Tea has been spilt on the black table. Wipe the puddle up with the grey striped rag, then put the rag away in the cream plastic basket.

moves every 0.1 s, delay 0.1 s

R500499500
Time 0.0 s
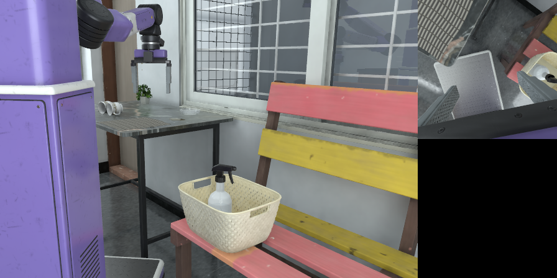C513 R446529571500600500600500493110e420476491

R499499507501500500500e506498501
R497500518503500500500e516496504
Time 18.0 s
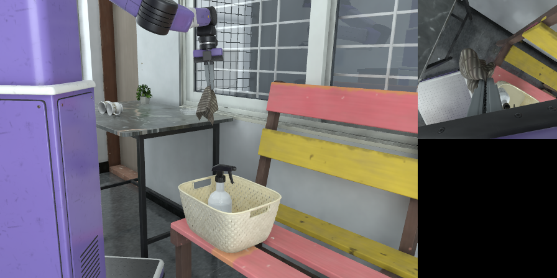C513 R501528590510599498599490488002e458465514

R507501447499501497500
R506502447499502497500
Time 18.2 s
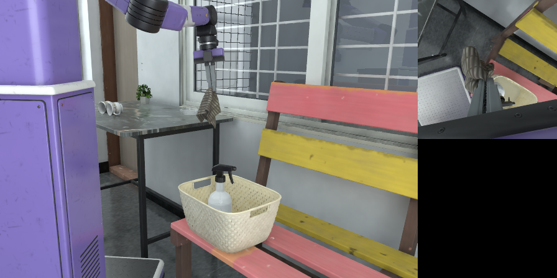C513 R503529578512599498598487488002e452464506

R506502447499502496500e467503472
R507502447499502496500e466504475
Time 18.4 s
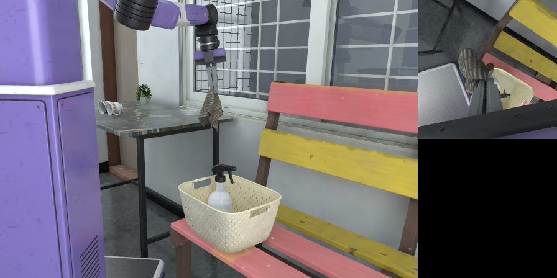C513 R505529566515599497598485486002e445464499

R507502447499502496500e469499476
R506502447498502496500
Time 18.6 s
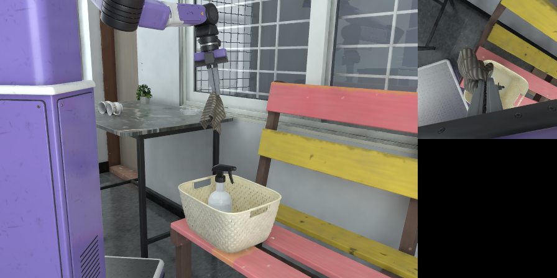C513 R507530555518598496597482485002e438464494

R506501447499502496500
R507501447499502496500
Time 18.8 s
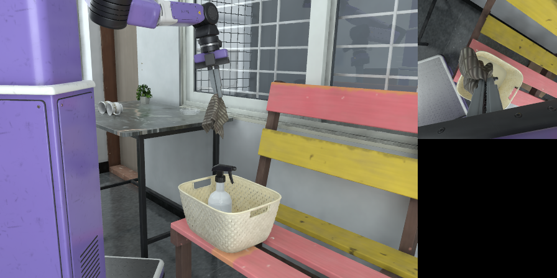C513 R509531543521598495596479484002e431463489

R506503448499502496500
R506508449499502496500
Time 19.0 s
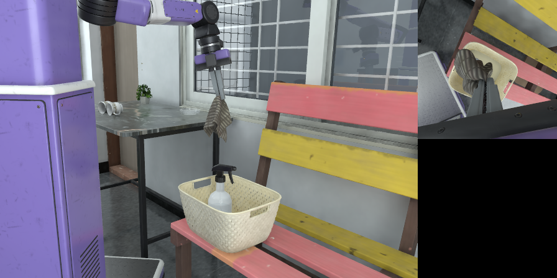C513 R510532531523597494596476483002e426462485

R506513450499502496500
R506521454499501495500
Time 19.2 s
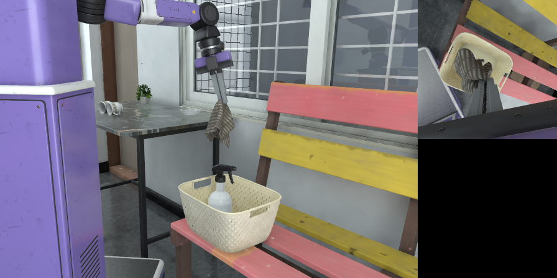C513 R512535520526596494595474481002e420461483

R506529458499502495500
R505538466499502496500
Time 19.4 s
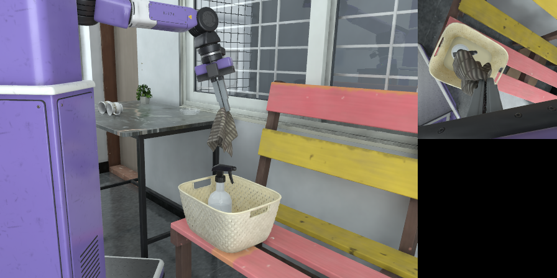C513 R514541511529595493593470480002e416464482

R504542475499502496500
R502537484499501496500e495513506
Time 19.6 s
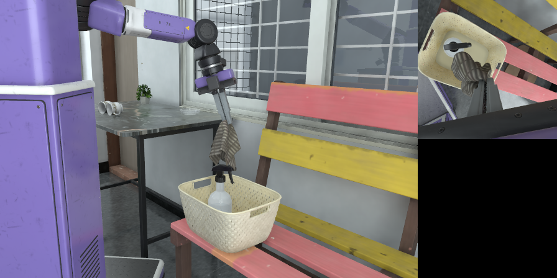C513 R515551505531595492592468479002e414467484

R501527491499501497500
R500513497
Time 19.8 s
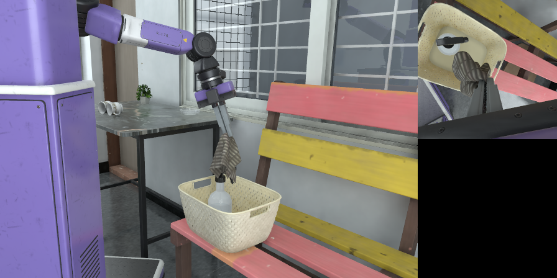C513 R515557502533594491592466479002e414469485

R500503500
hold
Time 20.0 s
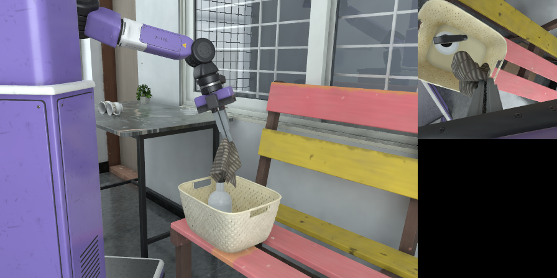C513 R515558502533594491591466479002e414470485

R500499501
hold
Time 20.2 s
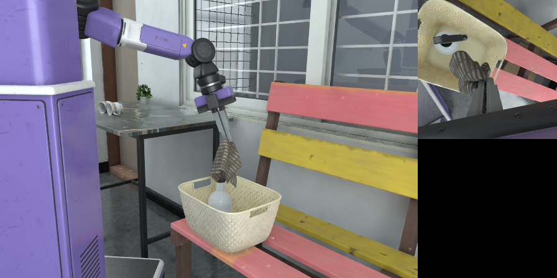C513 R515558502533594491591466479002e414470485

hold
hold
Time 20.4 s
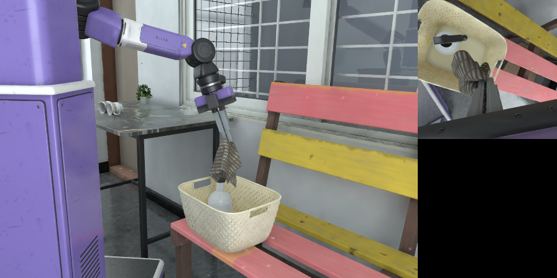C513 R515558502533594491591466479002e414470485

R499499501
hold
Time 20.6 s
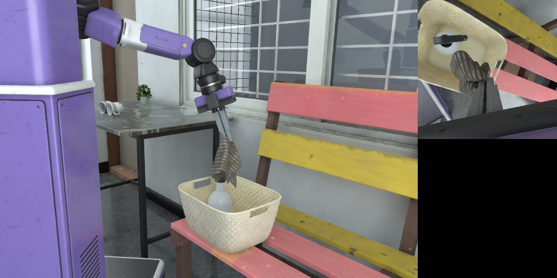C513 R515558503533594491591466479002e414470485

hold
hold
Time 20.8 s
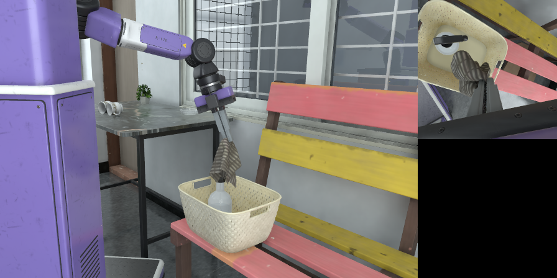C513 R515558503533594491591466479002e414470485

hold
hold
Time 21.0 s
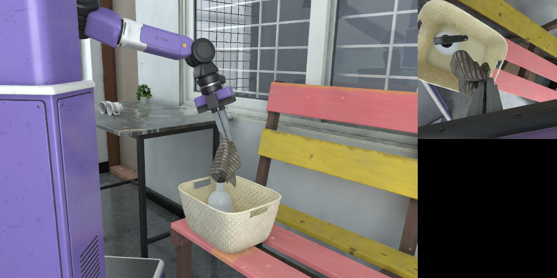C513 R515558503533594491591466479002e414470485

hold
hold
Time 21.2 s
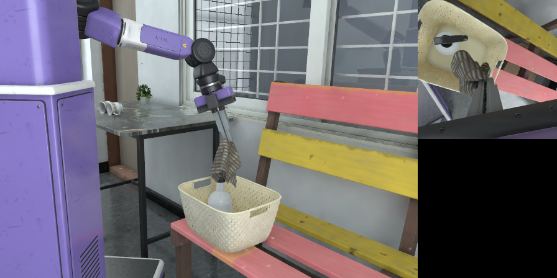C513 R515558503533594491591466479002e414470485

hold
hold
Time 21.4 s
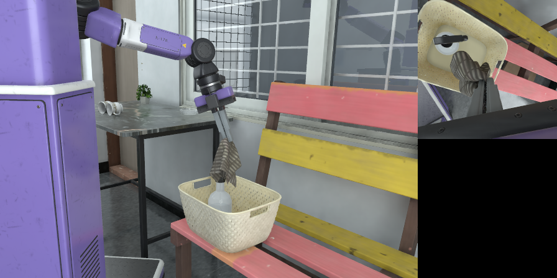C513 R515558503533594491591466479002e414470485

hold
R500501500
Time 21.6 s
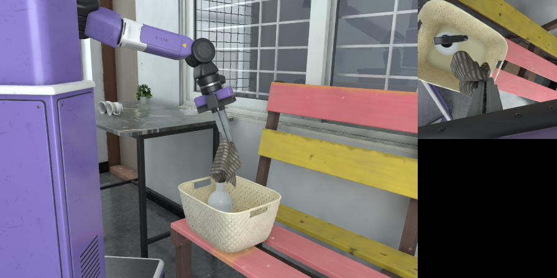C513 R515558503533594491591466479002e414470485

R500510500
R501521501
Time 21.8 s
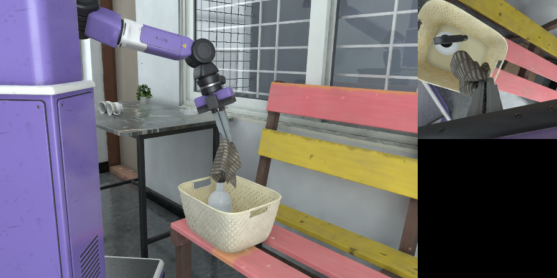C513 R515560503533594491591466479002e414471486

R501533500
R501541500500499499500
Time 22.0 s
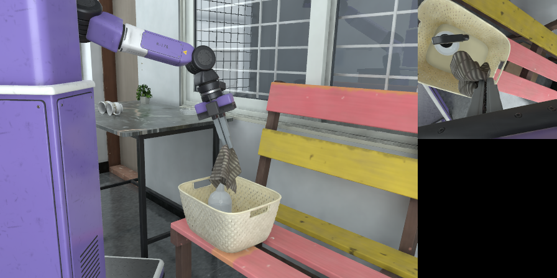C513 R515568503533594491592466479002e416474488

R501544500
R500545501
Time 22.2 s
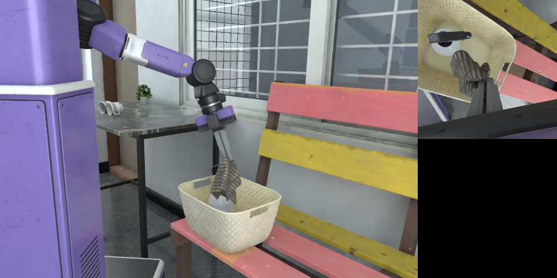C513 R516578503533594492592466479002e417478492

R500545500
R500545500
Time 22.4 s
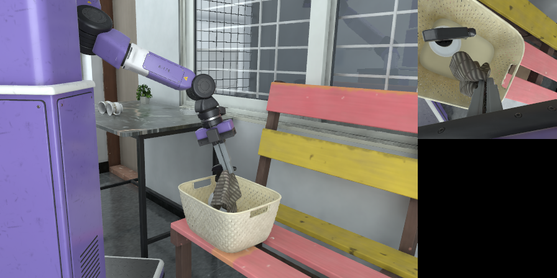C513 R516588503533594492592466479002e420482497

R500545500
R500544500
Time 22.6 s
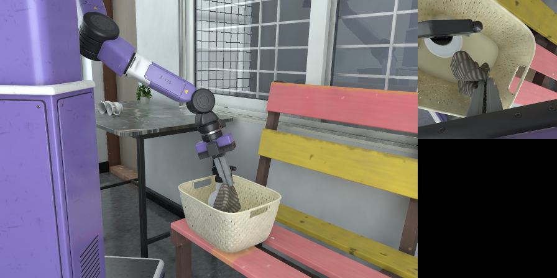C513 R516598503533594492592466479002e424485502

R500538500
R499532500
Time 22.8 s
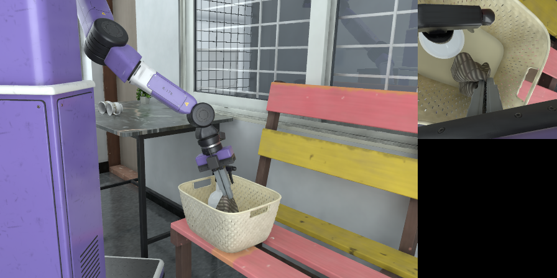C513 R516607503534594492592466479002e428488508

R499524500
R500517500
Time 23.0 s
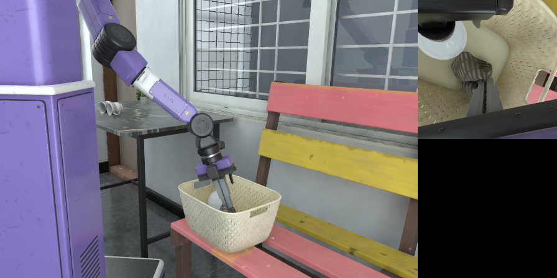C513 R516613503534594492592465479002e431490513

R500508499
hold
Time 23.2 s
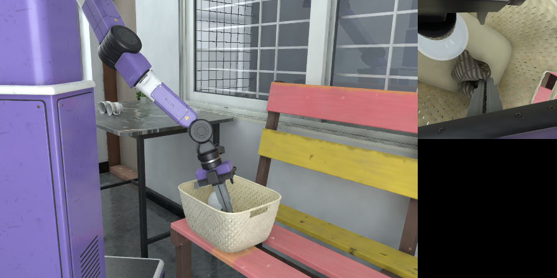C513 R516616503534594492592465479002e433491516

hold
hold
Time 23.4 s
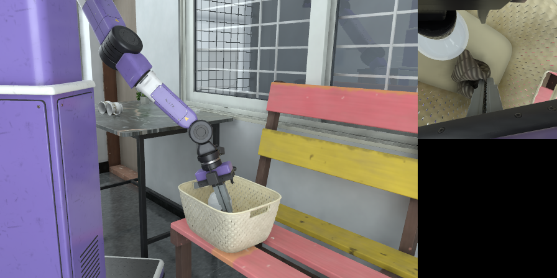C513 R516616503534594492592465479002e433491516

R500499500500500500540
R500499500500500500540
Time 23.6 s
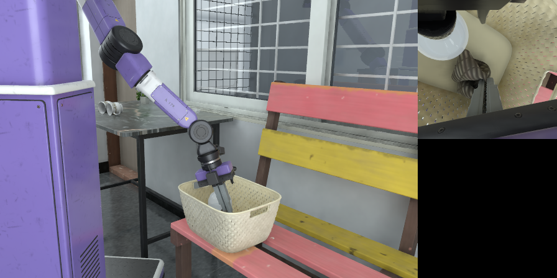C513 R516616503534594492592465479002e434491516

R500499500500500500540
R500499500500500500524
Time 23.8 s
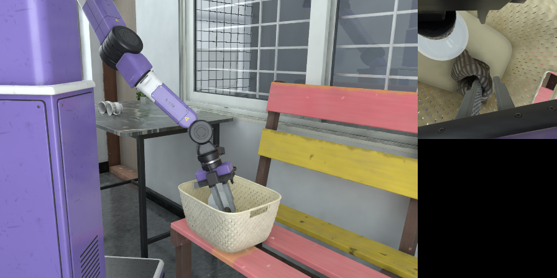C513 R516616503534594492592465479042e434491517

hold
hold
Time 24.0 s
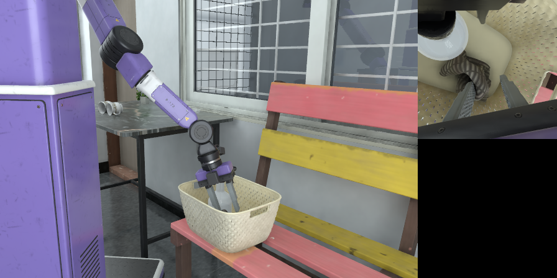C513 R516616503534594492592465480048e434491517

R499497500
R500490500
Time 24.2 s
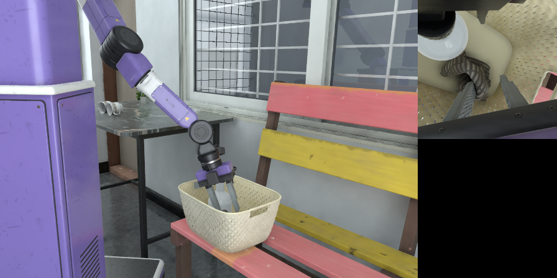C513 R516615503534594492592465479048e433491516

R500482500
R500471500
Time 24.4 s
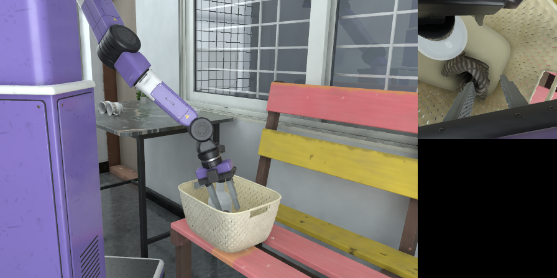C513 R516612503534594492592465480048e431489512

R499462500e477490472
R499455500e476487472
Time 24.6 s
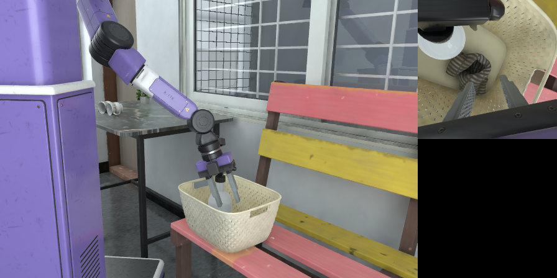C513 R516604503534594491592465480048e426487506

R500450500e480484472
R500449500
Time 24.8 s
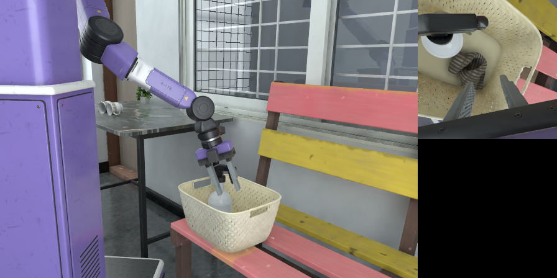C513 R516593503534594491591465479048e421484499

R500449500
R500449500
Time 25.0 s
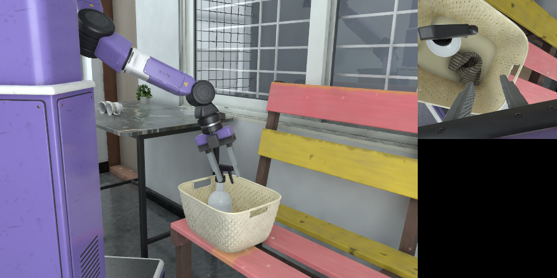C513 R516582503534594491591465480048e418479494

R500450501
R500459501
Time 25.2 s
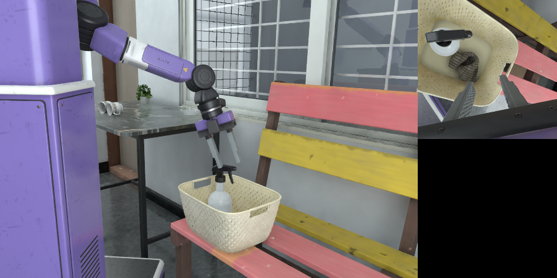C513 R516571503534594491591465480048e416475489

R500471500
R500484501
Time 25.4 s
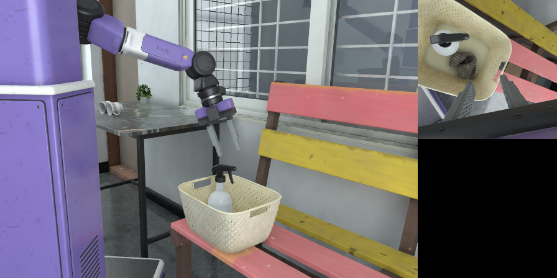C513 R516564503534594491591465479048e415472487

hold
hold
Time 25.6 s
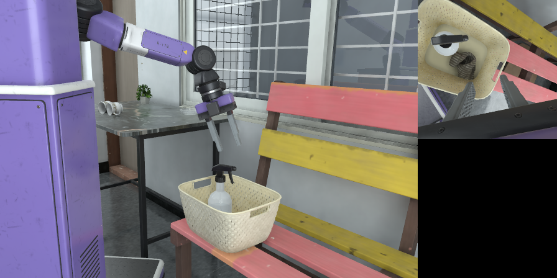C513 R516563503534594492592465479048e415471486

hold
hold
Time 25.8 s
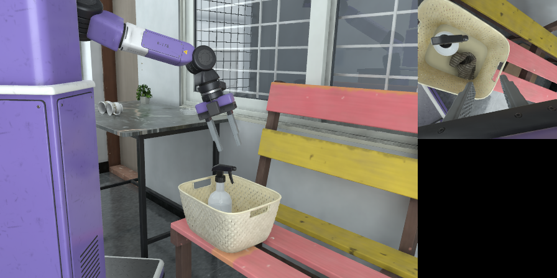C513 R516563503534594492592465479048e415471487

hold
hold
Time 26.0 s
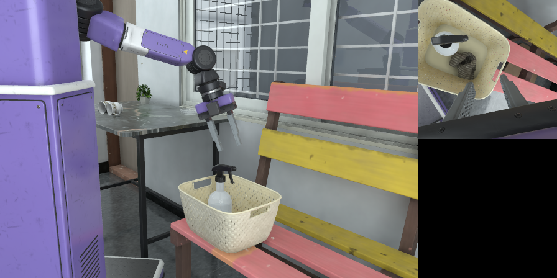C513 R516563503534594492592465479048e415471487

hold
hold
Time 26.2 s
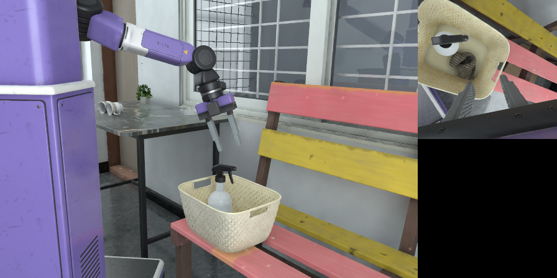C513 R516563503534594492592465479048e416471487

hold
hold
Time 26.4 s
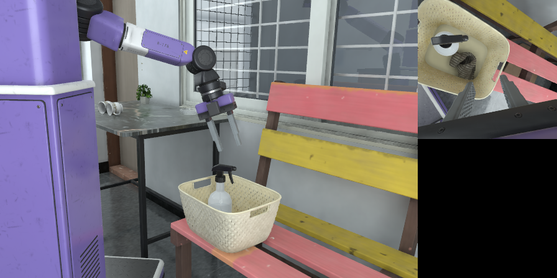C513 R516563503534594492592465479048e416471487

hold
hold
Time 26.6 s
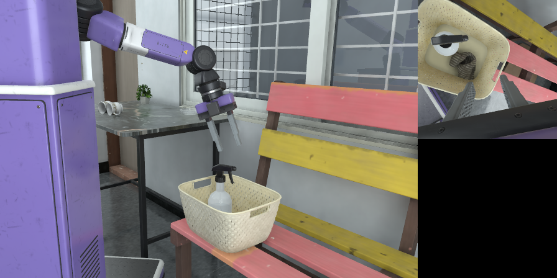C513 R516563503534594492592465479048e416471487

hold
hold
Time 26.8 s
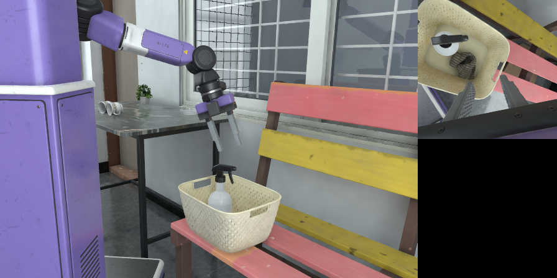C513 R516563503534594492592465479048e416471487

hold
hold
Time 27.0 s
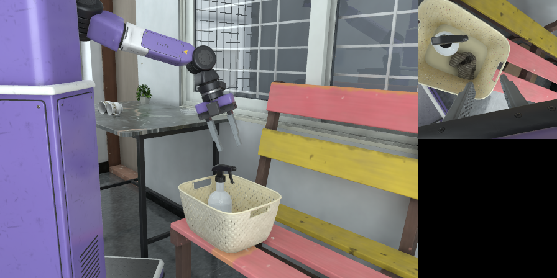C513 R516563503534594492592465479048e416471487

done
